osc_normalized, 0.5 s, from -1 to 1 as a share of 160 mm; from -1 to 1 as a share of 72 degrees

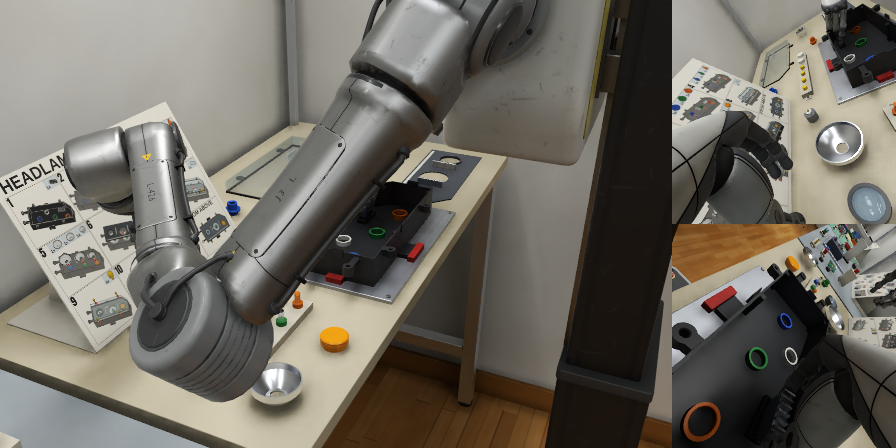R 390 -310 56, 26 -9 -96, 3 100 -8, 23, tips 14 23 134, 17 77 135, 7 48 68, -11 47 60. L 531 181 144, 0 0 -100, -36 93 0, 45, tips 14 -20 134, 25 -81 135, 6 -81 135, -11 -43 71. Base. Camera -113 905 694, 38 -80 -47, -90 -43 -1

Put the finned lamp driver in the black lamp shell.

[-0.024, 0.008, -0.020, -0.003, -0.006, -0.001, 0.85, 0.006, 0.000, 0.000, 0.000, 0.000, 0.000, 0.000, 0.000, 0.000, 0.000, 0.000, 0.000, 0.002, 0.000, -0.001, 0.000, 0.000, 0.000, 0.12, 0.000, 0.000, 0.000, 0.000, 0.000, 0.000, 0.000, 0.000, 0.000, 0.000, 0.000, 0.000, 0.000, 0.000, 0.000]
